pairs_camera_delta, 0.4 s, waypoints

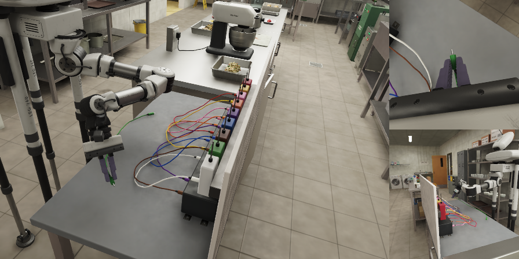R -260 147 879, 22 97 7, -86 22 -46, 10. Base. Camera 717, 9 -83 -55

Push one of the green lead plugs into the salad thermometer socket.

position x=+163 y=-46 z=-2 rotation rx=+2.6 ry=-22.7 rz=-15.2 grip=-10 | base forward=+0 left=+0 turn_left=+0.0
